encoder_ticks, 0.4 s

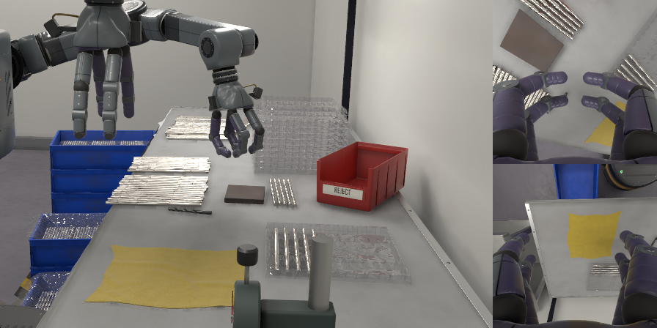R joints 8 118 0 82 -63 102 83, 491 -555 310, 0 0 -100, 0 100 0, 151, tips 22 -87 176, 22 87 176, -22 87 176, -22 -87 176. L joints 111 17 -110 69 -72 72 -8, 709 -63 132, 22 -12 -97, 53 -82 22, 23, tips 22 21 156, 22 -21 156, -22 -20 156, -22 21 156. Torso joints 391. Camera 710 -1650 521, 1 97 -25, 100 0 3
2140,3395,2052,2981,1333,3210,2992,151,22,-87,176,22,87,176,-22,87,176,-22,-87,176,3311,2242,802,2838,1233,2866,1962,23,22,21,156,22,-21,156,-22,-20,156,-22,21,156,391

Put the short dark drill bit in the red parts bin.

2140,3395,2052,2981,1333,3210,2992,151,22,-87,176,22,87,176,-22,87,176,-22,-87,176,3296,2225,817,2838,1253,2913,1798,22,22,21,156,22,-21,156,-22,-20,156,-22,21,156,392
